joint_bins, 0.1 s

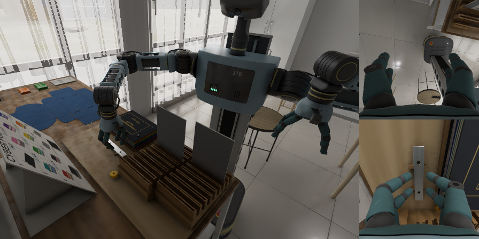R joints 82 66 -89 101 -94 84 45, 473 -323 51, 0 0 -100, -98 17 0, 27, tips 18 -22 131, 19 22 131, -19 22 131, -19 -22 131. L joints 127 91 -94 141 -63 111 -35, 273 298 234, 0 0 -100, 0 -100 0, 112, tips 19 66 131, 19 -66 131, -19 -66 131, -19 66 131. Torso joints 633. Base. Camera 854 209 576, -72 -42 -55, -53 85 5

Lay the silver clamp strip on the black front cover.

126 128 127 127 127 126 128 61 128 128 128 128 128 128 128 128 128 128 128 128 128 128 128 128 128 128 128 255 128 128 128 128 128 128 128 128 128 128 128 128 128 128 128 128
